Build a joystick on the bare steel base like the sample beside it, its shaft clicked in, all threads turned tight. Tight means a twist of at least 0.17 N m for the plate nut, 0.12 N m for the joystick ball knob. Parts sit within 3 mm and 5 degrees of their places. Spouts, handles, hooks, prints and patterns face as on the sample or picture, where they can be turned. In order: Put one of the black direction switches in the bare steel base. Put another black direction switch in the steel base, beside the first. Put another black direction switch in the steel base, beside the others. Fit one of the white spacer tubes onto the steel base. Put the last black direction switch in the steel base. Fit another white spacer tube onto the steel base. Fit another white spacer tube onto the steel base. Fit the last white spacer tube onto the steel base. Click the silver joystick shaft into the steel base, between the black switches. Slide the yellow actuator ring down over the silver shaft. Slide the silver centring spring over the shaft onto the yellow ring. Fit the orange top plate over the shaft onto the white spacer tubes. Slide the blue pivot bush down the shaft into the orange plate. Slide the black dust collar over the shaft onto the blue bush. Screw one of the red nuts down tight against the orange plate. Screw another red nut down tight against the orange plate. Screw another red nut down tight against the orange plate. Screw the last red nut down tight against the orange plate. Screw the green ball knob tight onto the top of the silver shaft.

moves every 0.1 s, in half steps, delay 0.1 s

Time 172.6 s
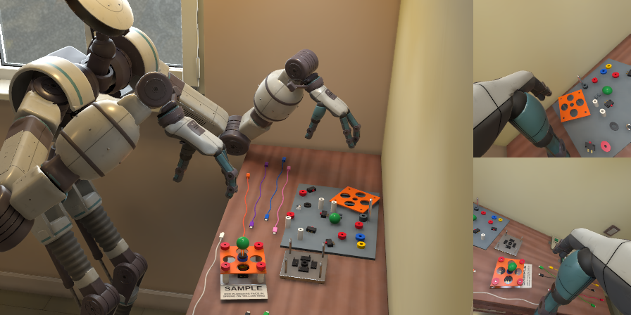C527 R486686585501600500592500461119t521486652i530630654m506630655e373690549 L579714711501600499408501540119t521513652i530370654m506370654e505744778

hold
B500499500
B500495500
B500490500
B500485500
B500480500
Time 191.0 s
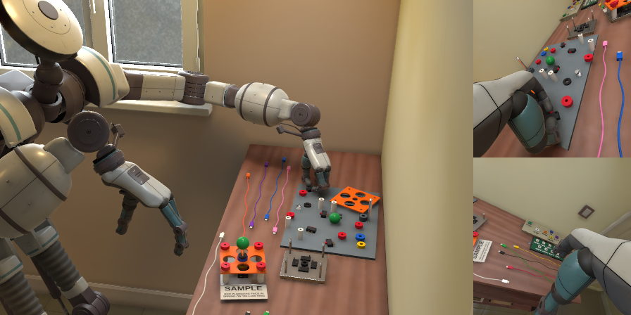C527 R461686527501600500592500461119t521486652i530630654m506630655e348690491 L568762709494600496451500587005t524462633i527427635m508446591e464703791

Li501505498m500500496
Lm500500496
Lm500500496
L500496500
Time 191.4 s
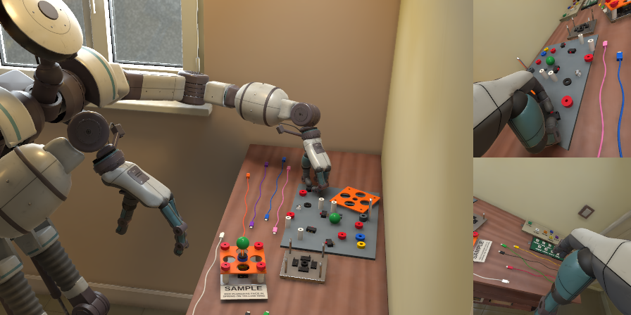C527 R461686527501600500592500461119t521486652i530630654m506630655e348690491 L568761709494600496451500587005t524462633i527427636m509446586e464703791

L500486500m500500496
L501474496
L500464487m500500497
L496462470500504500500m500499498
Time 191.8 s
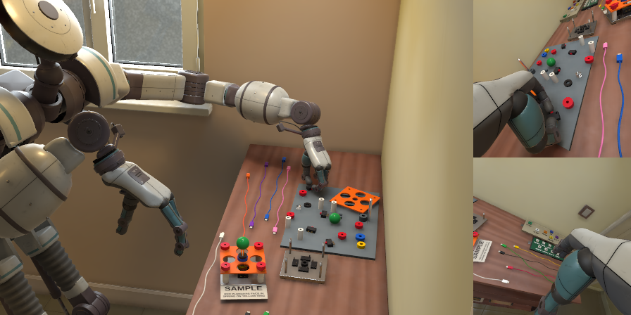C527 R461686527501600500592500461119t521486652i530630654m506630655e348690491 L568759709494600496451500587005t524462633i527428636m509446582e464702792

L493466450500510500500
L491472427500514500500m500498498
L487476409502516499500
L486476393500518500500
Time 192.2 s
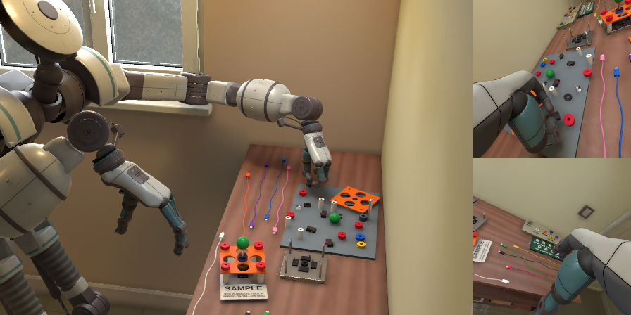C527 R461686527501600500592500461119t521486652i530630654m506630655e348690491 L566752700494600497456500590005t524462633i527428636m509445580e468703788

L484478387500520500500e545518442
L482480383500522500500e547516435
L484480383502522499500e548516430
L484480383500522500500e547518422
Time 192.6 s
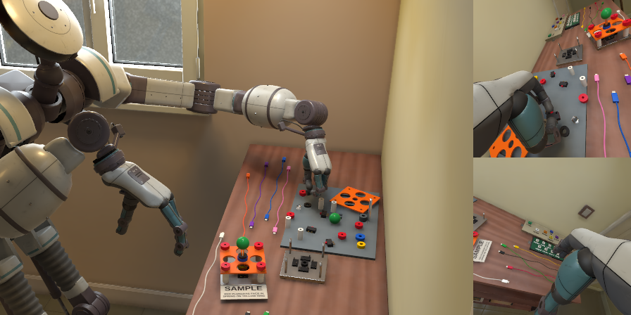C527 R461686527500600500592500461119t521486652i530630654m506630655e349690491 L563748678494600498468500595006t524462633i527428636m509444578e476707777

L484482383500520500500e546516420
L484482383500520500500
L482486381500520500500
L482484381500522500500
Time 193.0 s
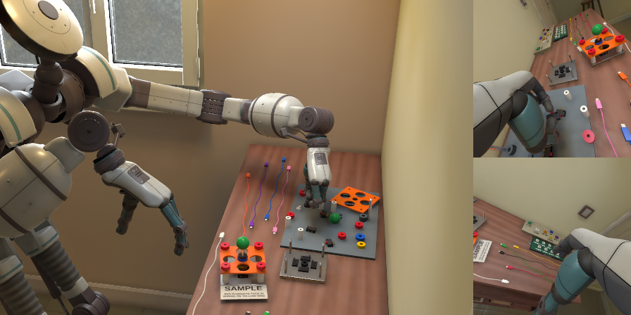C527 R461686527500600500592500461119t521486652i530630654m506630655e349690491 L560744655494600499482500598006t524462633i527428636m509444578e486710760

L484484381500522500500
L485486384500520500500e537498405
L484490389500520500500e532494408
L487494401499518498500
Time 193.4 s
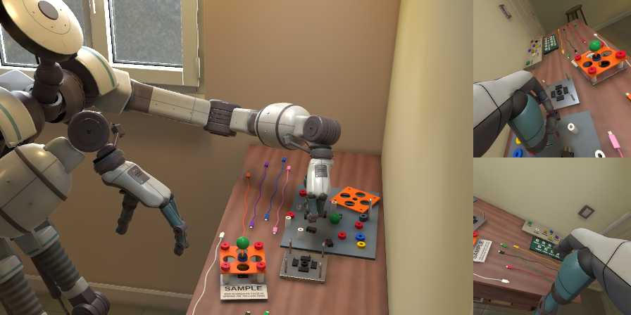C527 R461686527500600500592500461119t521486652i530630654m506630655e349690491 L556741631493600500497500600006t524462633i527428636m509444578e494712741

L487500414500516500500
L490508436500512500500
L492516454500508500500
L495526474
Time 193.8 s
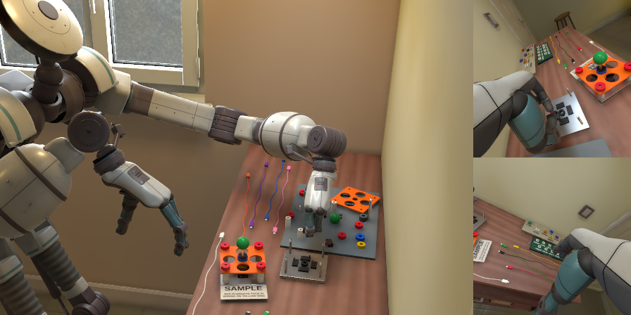C527 R461686527500600500592500461119t521486652i530630654m506630655e349690491 L554741613493600501509499600006t524462633i527428636m509444578e498711725

L499524490
L502518499
hold
L500502500
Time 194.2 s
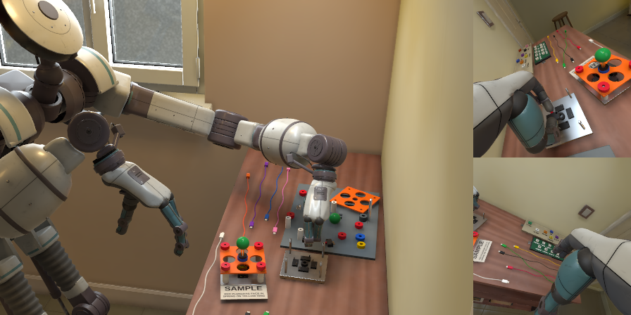C527 R461686527501600500592500461119t521486652i530630654m506630655e348690491 L553745610494600501510499599006t524462633i527428636m509444578e498713722

hold
hold
hold
L498502501505502502500
L496504499510504503500
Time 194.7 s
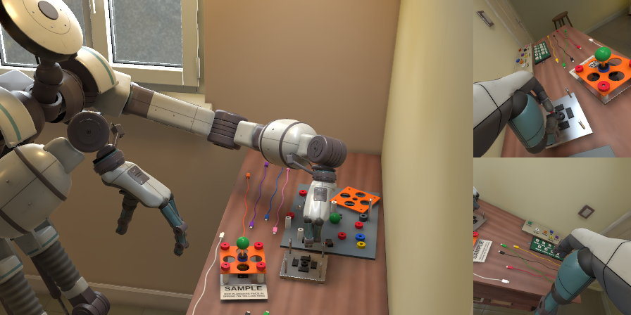C527 R461686527501600500592500461119t521486652i530630654m506630655e348690491 L553746610494600501510499599006t524462633i527428636m509444578e498713722

L497506497
L499510498504500501500
L501514502
L501514502
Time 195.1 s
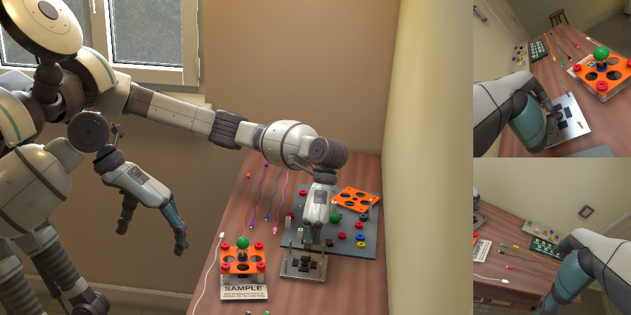C527 R461686527501600500592500461119t521486652i530630654m506630655e348690491 L553747610492600506512495599006t524462633i527428636m509444578e498712720

L501514502
L500512500
L500512500
L500512500
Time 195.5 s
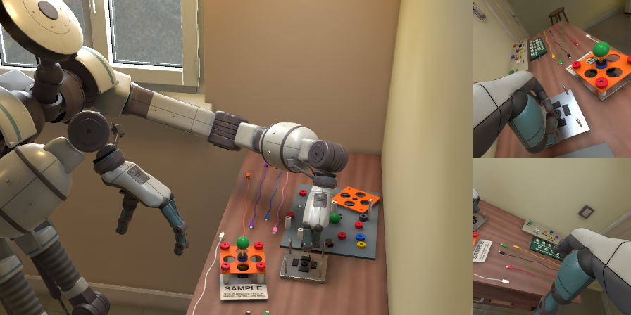C527 R461686527501600500592500461119t521486652i530630654m506630655e348690491 L553749610492600506511495599006t524462633i527428636m509444578e498713720

L500512500
L500512500
L500512500
L500512500
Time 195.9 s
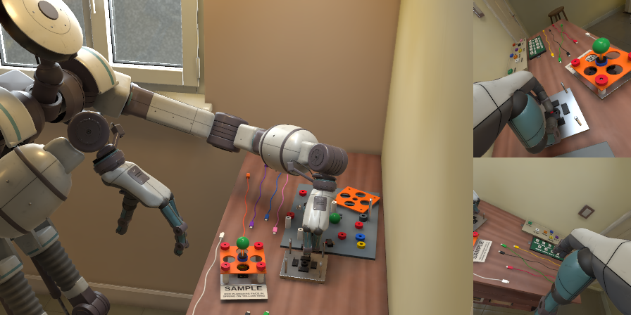C527 R461686527501600500592500461119t521486652i530630654m506630655e348690491 L553752610492600506512495599006t524462633i527428636m509444578e497714719

L500512500
L500512500
L500512500
L500512500
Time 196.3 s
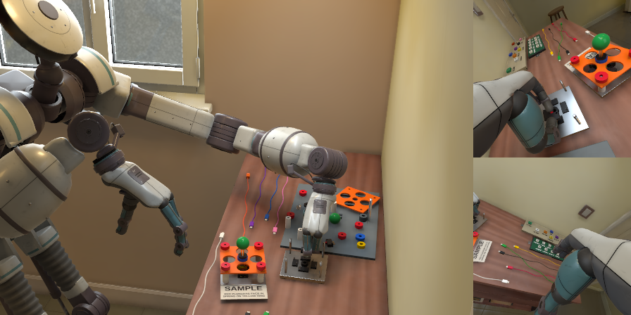C527 R461686527501600500592500461119t521486652i530630654m506630655e348690491 L553754610492600506511495599006t524462633i527428636m509444578e497715719

L498510501
L498508501
L500506500e501496502
L500506500e501496502
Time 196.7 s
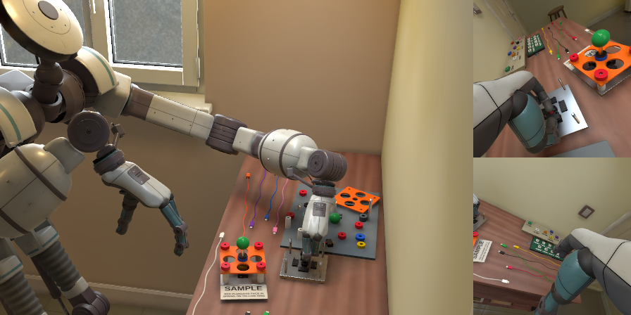C527 R461686527501600500592500461119t521486652i530630654m506630655e348690491 L553756610492600506511495599006t524462633i527428636m509444578e497716720

L500506500e501498502
L500508500
L500500500
hold
